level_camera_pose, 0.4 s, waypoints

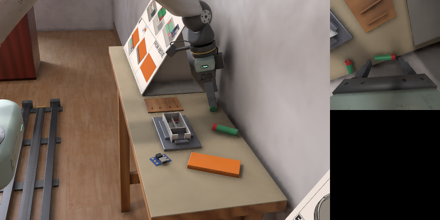R 150 451 935, 27 96 -4, 14 0 99, 78. Camera 490, 2 47 88, 100 -4 0
R538613484527596496514500599078

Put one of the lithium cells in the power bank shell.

R537616484
